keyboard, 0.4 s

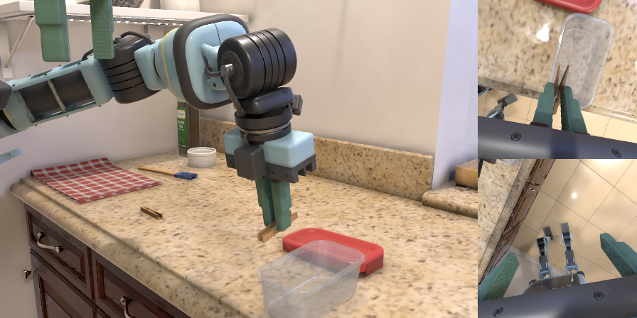R -149 -2 447, 0 100 0, -4 0 -100, 110. L 50 219 570, 14 98 15, 72 0 -70, 11. Camera 347, 0 23 97, 100 0 0

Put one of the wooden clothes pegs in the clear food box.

L> d6 s33 i1 x10
